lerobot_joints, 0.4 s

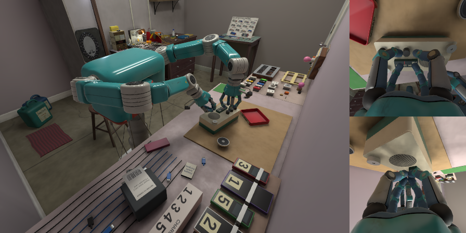R joints 104 24 -86 96 63 -53 19, 490 117 111, 47 45 -75, -10 88 47, 5, tips 0 -9 123, 9 0 123, 0 9 123, -9 0 123. L joints 104 44 -90 73 -71 84 -15, 561 172 122, 0 0 -100, 46 -89 0, 33, tips 0 23 123, 23 0 123, 0 -23 123, -23 0 123. Torso joints 338. Base. Camera 734 -572 598, -46 65 -60, 83 56 -2
{"right_j1.pos": 103.9, "right_j2.pos": 24.4, "right_j3.pos": -85.8, "right_j4.pos": 96.3, "right_j5.pos": 62.9, "right_j6.pos": -53.0, "right_j7.pos": 19.0, "right_grip.pos": 4, "right_thumb_x.pos": 0.0, "right_thumb_y.pos": -9.2, "right_thumb_z.pos": 123.4, "right_index_x.pos": 9.2, "right_index_y.pos": 0.0, "right_index_z.pos": 122.8, "right_middle_x.pos": 0.0, "right_middle_y.pos": 9.3, "right_middle_z.pos": 122.8, "right_ring_x.pos": -9.2, "right_ring_y.pos": 0.0, "right_ring_z.pos": 122.8, "left_j1.pos": 103.9, "left_j2.pos": 44.4, "left_j3.pos": -90.2, "left_j4.pos": 73.3, "left_j5.pos": -71.3, "left_j6.pos": 83.7, "left_j7.pos": -14.9, "left_grip.pos": 26, "left_thumb_x.pos": 0.0, "left_thumb_y.pos": 23.0, "left_thumb_z.pos": 123.0, "left_index_x.pos": 22.8, "left_index_y.pos": 0.0, "left_index_z.pos": 122.9, "left_middle_x.pos": 0.0, "left_middle_y.pos": -23.1, "left_middle_z.pos": 122.9, "left_ring_x.pos": -22.7, "left_ring_y.pos": 0.0, "left_ring_z.pos": 122.9, "t1.pos": 338.2, "forward.pos": 0.0, "left.pos": 0.0, "turn_left.pos": 0.0}

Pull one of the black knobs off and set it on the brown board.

{"right_j1.pos": 104.2, "right_j2.pos": 24.3, "right_j3.pos": -86.3, "right_j4.pos": 96.1, "right_j5.pos": 62.9, "right_j6.pos": -52.5, "right_j7.pos": 19.2, "right_grip.pos": 4, "right_thumb_x.pos": 0.0, "right_thumb_y.pos": -9.3, "right_thumb_z.pos": 123.1, "right_index_x.pos": 9.1, "right_index_y.pos": 0.0, "right_index_z.pos": 122.6, "right_middle_x.pos": 0.0, "right_middle_y.pos": 9.2, "right_middle_z.pos": 122.7, "right_ring_x.pos": -9.1, "right_ring_y.pos": 0.0, "right_ring_z.pos": 122.6, "left_j1.pos": 103.7, "left_j2.pos": 44.6, "left_j3.pos": -90.3, "left_j4.pos": 73.6, "left_j5.pos": -71.5, "left_j6.pos": 83.4, "left_j7.pos": -14.9, "left_grip.pos": 26, "left_thumb_x.pos": 0.0, "left_thumb_y.pos": 22.7, "left_thumb_z.pos": 123.3, "left_index_x.pos": 23.0, "left_index_y.pos": 0.0, "left_index_z.pos": 122.9, "left_middle_x.pos": 0.0, "left_middle_y.pos": -23.6, "left_middle_z.pos": 123.0, "left_ring_x.pos": -22.9, "left_ring_y.pos": 0.0, "left_ring_z.pos": 122.9, "t1.pos": 338.1, "forward.pos": 0.0, "left.pos": 0.0, "turn_left.pos": 0.0}
